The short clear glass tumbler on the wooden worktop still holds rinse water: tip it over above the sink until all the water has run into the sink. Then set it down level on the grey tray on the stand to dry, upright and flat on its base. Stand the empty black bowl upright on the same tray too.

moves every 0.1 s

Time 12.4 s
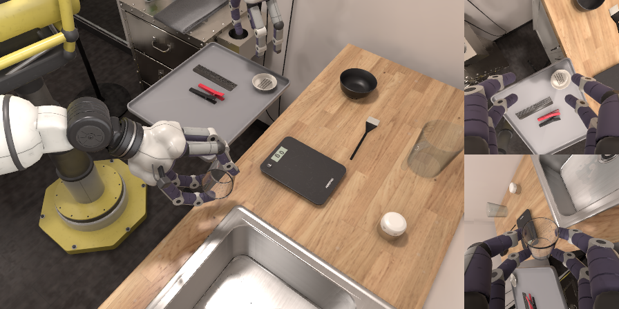C553 R491697382572568511438571466068t530452734i529545734m471538734r471459734e317624345 L521685511512599495541491409134t529585735i529424735m471424735r471575735e474598627

R475490558479468501500 L560517493495480494500t500491500i500512500m500512500r500488500
R475492560479467499500 L561518492495479493500t500490500i500512500m500512500r500488500
R475496559480468496500e497498499 L561519494494479493500t500490500i500512500m500512500r500488500
R474500558481468492500e495499497 L561520494493480494500t500490500i500512500m500512500r500488500
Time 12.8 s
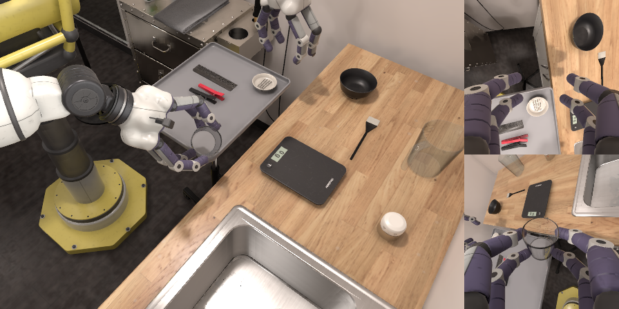C553 R479694410567571520473549418068t530452734i529545734m471538734r471459734e316621345 L551694508519598494569482430104t529571735i529441735m471441735r471559735e479597617

R474501558482468489500 L560520494493481494500t500489500i500512500m500512500r500488500
R473502559482468488500 L561521493493480494500t500488500i500512500m500512500r500488500
R473503558483468488500 L560521492493480494500t500488500i500512500m500512500r500488500
R474503559483468489500e503510498 L556520494493481494500t500488500i500512500m500512500r500488500
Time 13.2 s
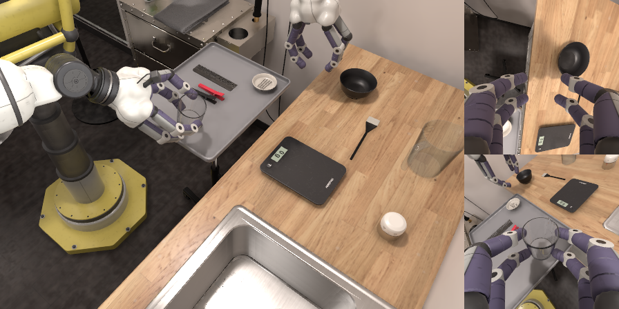C553 R467694435568567532522523405068t530452734i529545734m471538734r471459734e314621344 L577703505525597492586474455075t529556735i529455735m471455735r471545735e485599605

R476504557484469489500e505510499 L550517495493483494500t500488500i500513500m500513500r500487500
R477506553488473488500e504514497 L537512496495488495500t500487500i500513500m500512500r500488500
R481510541495481488500e502518495 L521506497497493496500t500487500i500506500m500506500r500494500
R486510526500488491500 L509501498t500487500i500505500m500506500r500494500
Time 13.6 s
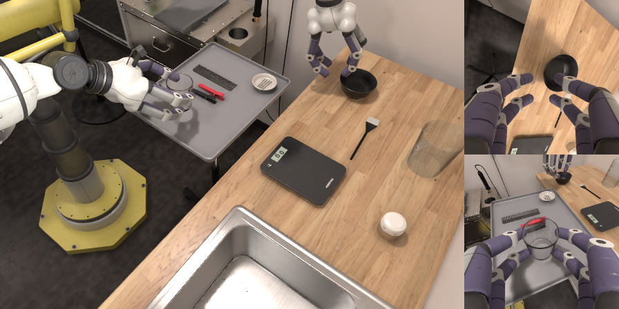C553 R459698457566561543555499417068t530452734i529545734m471538734r471459734e316624344 L591708503529595491591470471047t529540735i529468735m471467735r471533735e490602597

R492507514502494495500 Lt500488500i500503500r500497500
R497504505 Lt500495498i500512497m500511497r500489497
Lt500496500i500501500m500501500r500499500
Lt500498500
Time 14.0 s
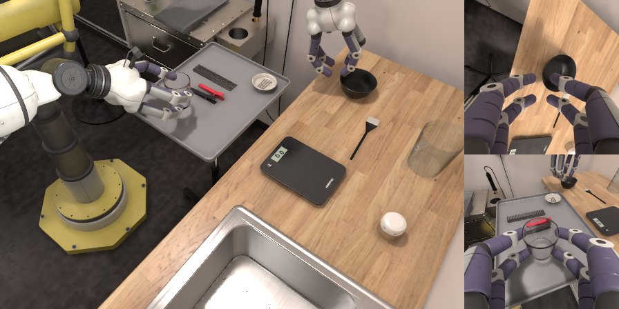C553 R457699459567558546558499418068t530452734i529545734m471538734r471459734e315629342 L591708503531595490590468471032t529531734i529474734m471473734r471527734e490602598

R500499501501499501500
hold
R500500500501500500500
hold
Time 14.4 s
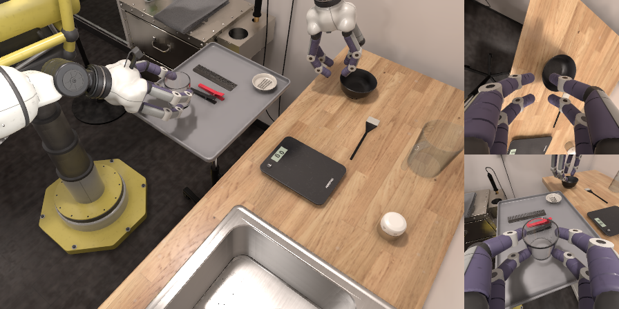C553 R457699459566558547558500419068t530452734i529545734m471538734r471459734e315629342 L591708503531595490590468471034t529530735i529470735m471471735r471529735e489602598

hold
R500501500 L503500501
R500505500 L507502503
R500511500500500499500 L512509505
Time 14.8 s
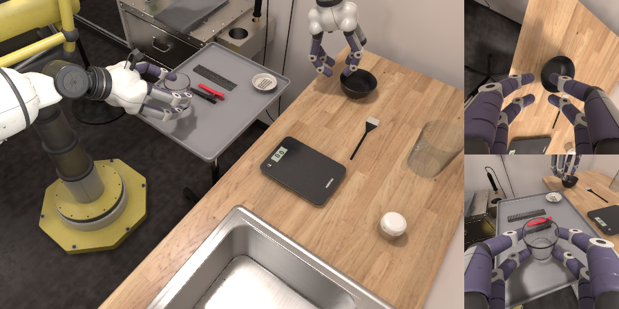C553 R457701459566558547558500419068t530452734i529545734m471538734r471459734e315630342 L593708504531595490590468471034t529530735i529470735m471471735r471529735e490602598

R500515500 L515517506i500501500m500501500r500499500
R500516500501500499500 L515524503t500496499i500506498m500506498r500494498
R500514500 L513528500t500499500i500501500m500501500r500499500e509514494
R499508499 L509524498t500496499i500506498m500506498r500494498e507512495
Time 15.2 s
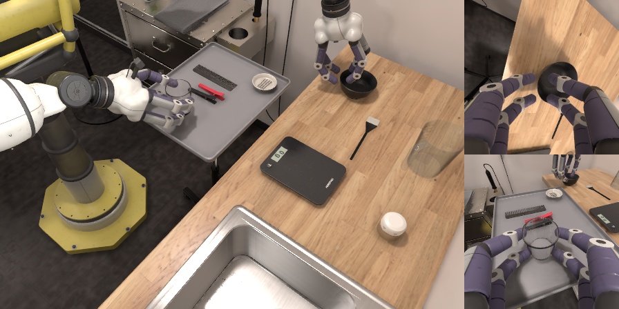C553 R458707459567557548558500419068t530452734i529545734m471538734r471459734e316636341 L599719505530595491590469471029t529528734i529473734m471474734r471526734e494608595

R499503500 L506518498t500500501i500499501m500498501r500502501
L503511499
L502506499t500496500i500502501m500502501r500498501
L501504500t500495500i500504500
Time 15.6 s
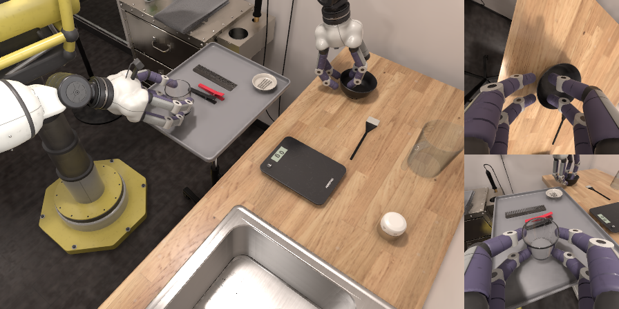C553 R457707459567557548558500419068t530452734i529545734m471538734r471459734e316637340 L601723505531595490590468471025t529525735i529475735m471474735r471526735e495610593

L501503500t500495500i500505500m500505500r500495500
Lt500495500i500505500m500505500r500495500
Lt500495500i500504500m500505500r500495500
Lt500495500i500505500m500505500r500495500
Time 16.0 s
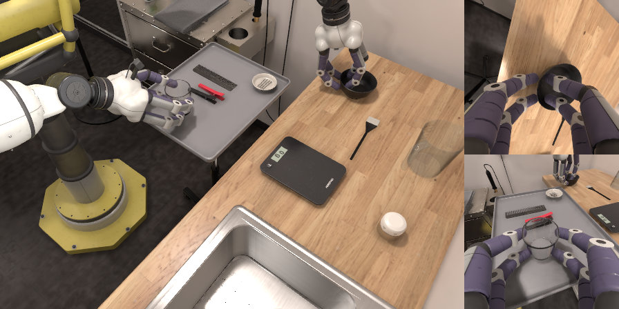C553 R457707459567557548558500419068t530452734i529545734m471538734r471459734e316637340 L601724505531595490590468471012t529519735i529480734m471480735r471520735e495610593

Lt500495500i500505500m500505500r500495500
Lt500495500i500505500m500505500r500495500
Lt500495500i500505500m500505500r500495500
Lt500495500i500505500m500505500r500495500
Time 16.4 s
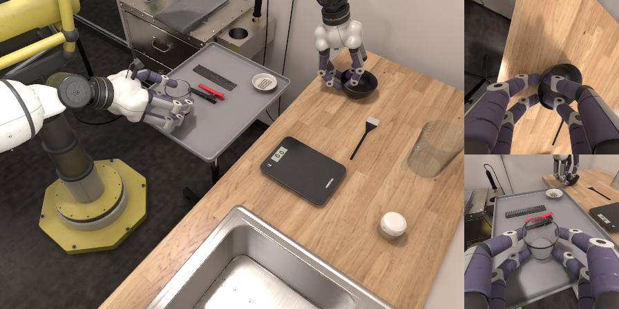C553 R457707459567557548558500419068t530452734i529545734m471538734r471459734e316637340 L601724505531595490590468471003t529513735i529485735m471485735r471515735e495610593

Lt500499499i500502499m500502499r500498499
Lt500493496i500511495m500511495r500489495
Lt500486493i500521490m500520490r500480490
R500502500t500512497i500480495m500481494r500521494 Lt500482491i500526487m500526487r500474487
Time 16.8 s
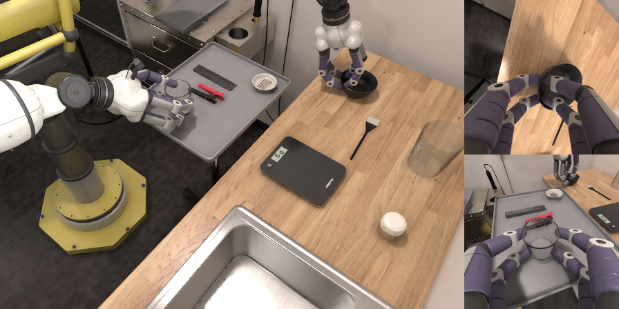C553 R457707459567557548558500419068t530452734i529545734m471538734r471459734e316637340 L601724505531595490590468471000t529512734i529487734m471487734r471513734e495610593

Rt500504499i500493498m500493498r500507498 L500498499
R500501499t500499500i500501500m500501500r500499500 L498494498500501500500
R498499498499500501500t500497500i500503500m500503500r500497500 L492485496500505500500r500476489
R494495496498500502500t500495500i500505500m500505500r500495500e496483502 L485477493500509500500
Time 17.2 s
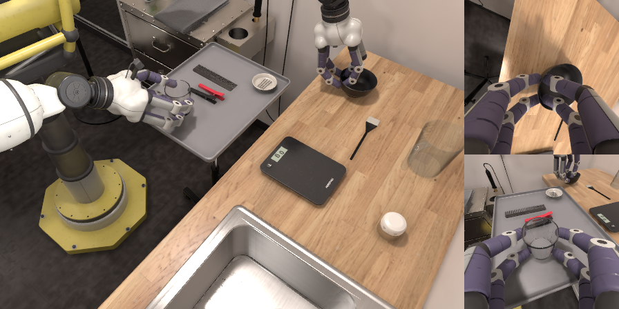C553 R457707458567558548558500419073t530449734i529548734m471541734r471456735e316636340 L599720503531595489589467467000t529511733i529487734m471487733r471512733e494609594

R486485491497500504500t500483500i500517500m500525500r500478500 L474470488500516500500
R480474486496500506500t500481500i500518500m500525500r500478500 L463469482500522500500
R478464484496500506500t500490501i500513501m500519500r500484500 L455474476500526501500
R478457484496500506500t500500501m500506500 L451481472500529501500e497506519
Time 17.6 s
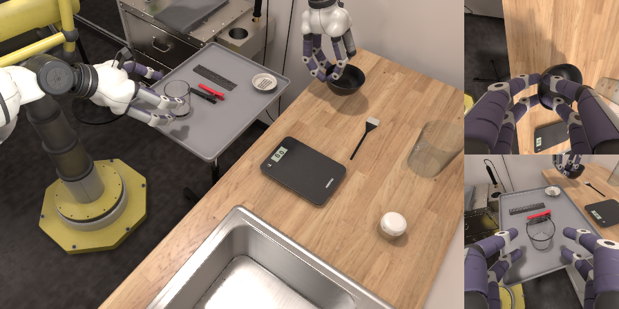C553 R448695452563564544557500418107t530432734i529565735m471564735r471436735e308624340 L582708494526594479572467439000t529511733i529487734m471487733r471512733e490607603

R480453485m500501500 L449487469500530501500
R483454488t500502500 L448489469500530502500
R488467492e485489498 L447489468500530502500
R495481495 L447490468500530503500
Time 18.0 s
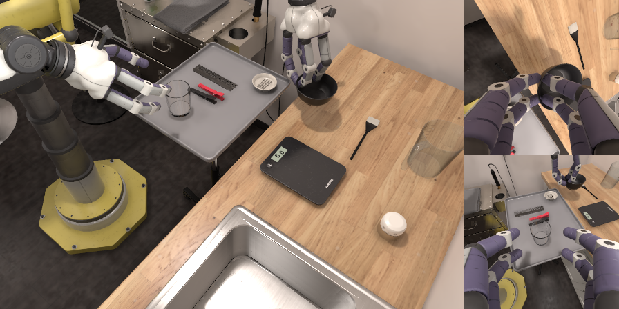C553 R441679447561566543557500418105t530435735i529565735m471565735r471435735e298616338 L559702480515594471538467413000t529511733i529487734m471487733r471512733e490608607

R499492499 L447493470500531503500
L447494472499532502500e505508496
R500499500 L445494475499532502500e506509495
L444495478499532503500e506506492
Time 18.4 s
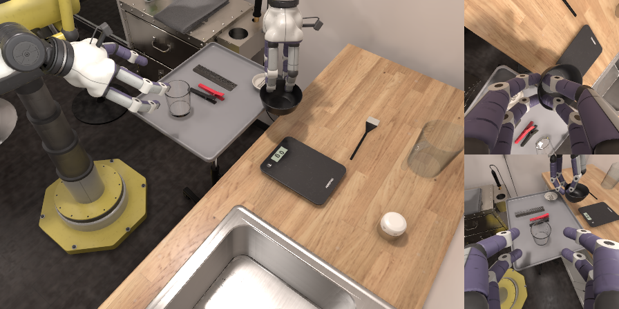C553 R441677447561566543558500418105t530435735i529565735m471565735r471435735e298616338 L535699469500595468494468405000t529511733i529487734m471487733r471512733e491609605

L443496478500533503500e506503487
L445497478500533502500
R500501500 L446500479500532503500
L449502479499531503500
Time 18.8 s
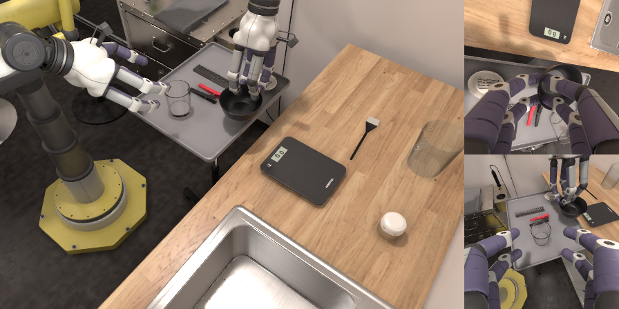C553 R441678447561566543558500418105t530435735i529565735m471565735r471435735e298615338 L511698460485595473451469418000t529511733i529487734m471487733r471512733e493608598

L458506482499527503500
L470509487500521502500
L481509492500514502500
L490507495499508502500
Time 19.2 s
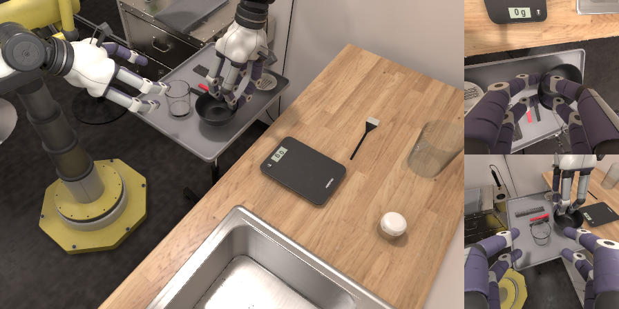C553 R441678447561566543558500418105t530435735i529565735m471565735r471435735e298615338 L499701455478595478431469435000t529511733i529487734m471487733r471512733e495607589

L496503498499503502500
hold
L500500500
hold
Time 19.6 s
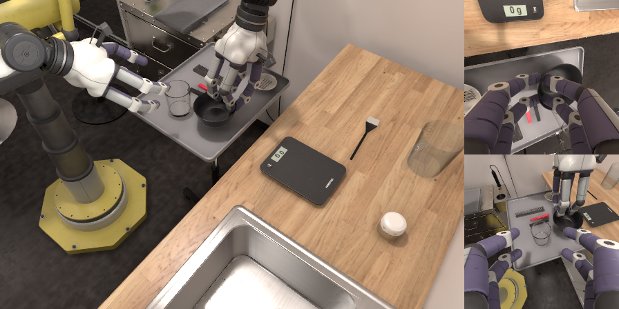C553 R441678447561566543558500418105t530435735i529565735m471565735r471435735e298615338 L498702455476595478430468436000t529511733i529487734m471487733r471512733e495608588

hold
L500504500
L500508500e503506500
L500513500
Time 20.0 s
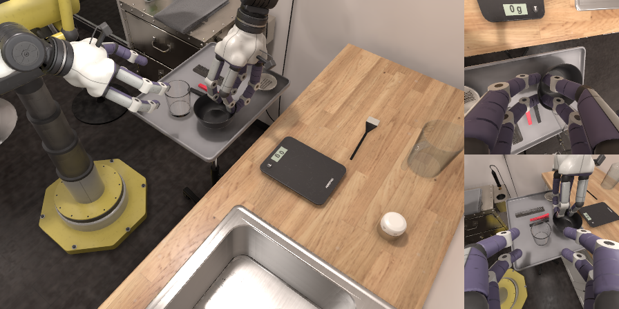C553 R441678447561566543558500418105t530435735i529565735m471565735r471435735e298615338 L498704455476595478430468436000t529511733i529487734m471487733r471512733e496609588

L500515500
L500512500
L500506500
hold
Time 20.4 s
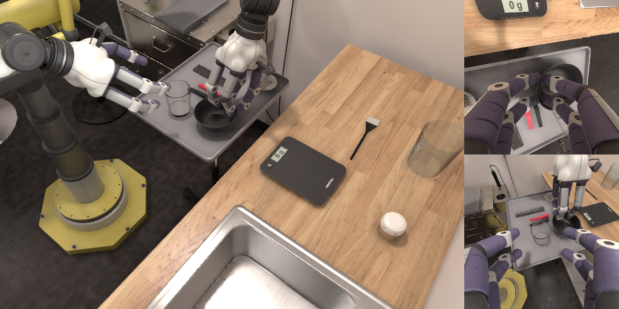C553 R441678447561566543558500418105t530435735i529565735m471565735r471435735e298615338 L498708455476595478430467436000t529511733i529487733m471487733r471512733e497611588

hold
hold
Lt500492497i500513495m500513495r500488495
Lt501500500i500501500m500501500r500499500
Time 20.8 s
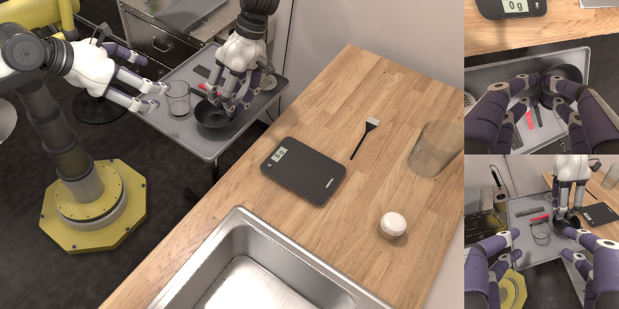C553 R441678447561566543558500418105t530435735i529565735m471565735r471435735e298615338 L498708455476594478430467436000t529512734i529487734m471487734r471513734e497611588

Lt500502500i500498500m500498500r500502500
L500502500t500504500i500496500m500496500r500504500
Lt500511500i500489500m500489500r500510500
Lt500515500i500486500m500486500r500514500
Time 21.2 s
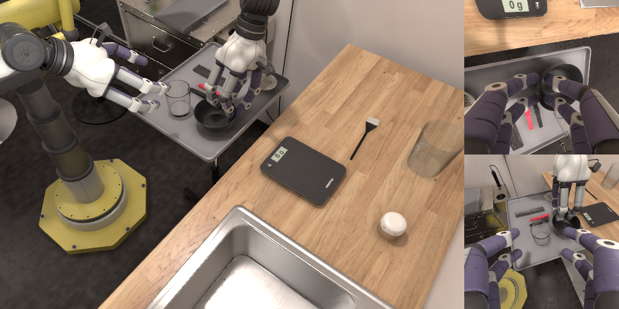C553 R441678447561566543558500418105t530435735i529565735m471565735r471435735e298615338 L498709455476595478430467436014t529520734i529480734m471480734r471520734e497611588

Lt500511500i500490500m500490500
Lt500504501i500496501m500496501r500505501
L501498500t500500501i500499501m500499501r500501501
L501496501
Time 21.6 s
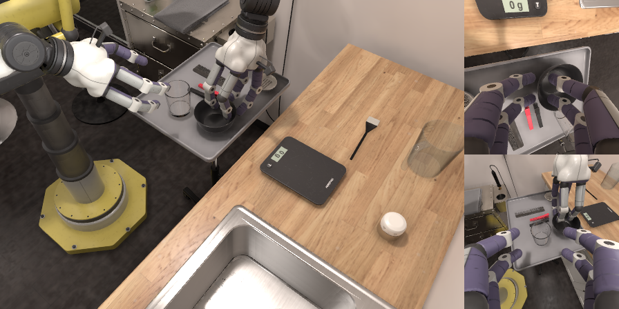C553 R441678447561566543558500418105t530435735i529565735m471565735r471435735e298615338 L498708455476595478430467436029t529527735i529472735m471473735r471528735e497611588

L503489502m500499500
L505480504
L507469507
L508460509e495492507
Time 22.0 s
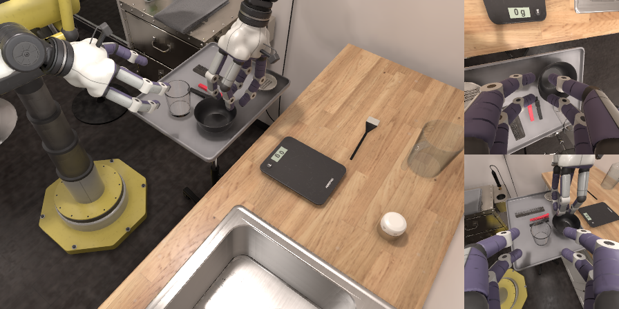C553 R441678447561566543558500418105t530435735i529565735m471565735r471435735e298615338 L501698457476594477430467436029t529527735i529472735m471472735r471528735e495609590

L509457508e495492505
L508460507
L506471505
L504482503
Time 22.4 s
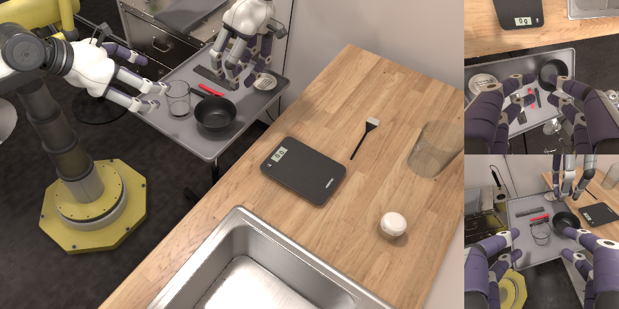C553 R441678447561566543558500418105t530435735i529565735m471565735r471435735e298615338 L504682460476594477430467436029t529527735i529472735m471472735r471527735e493606593

L502492501
hold
L500500500
hold
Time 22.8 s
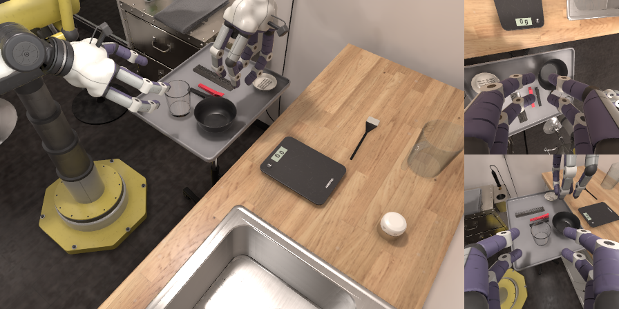C553 R441678447561566543558500418105t530435735i529565735m471565735r471435735e298615338 L504681460476595478430467436029t529527735i529472735m471472735r471527735e493605592

hold
L500500500
hold
hold
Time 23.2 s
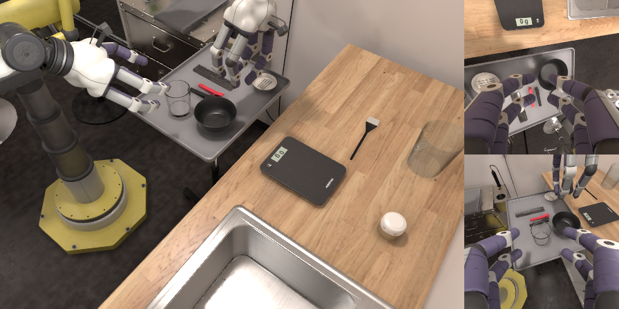C553 R441678447561566543558500418105t530435735i529565735m471565735r471435735e298615338 L504681460476595478430467436029t529527735i529472735m471472735r471527735e493605592

hold
hold
hold
hold
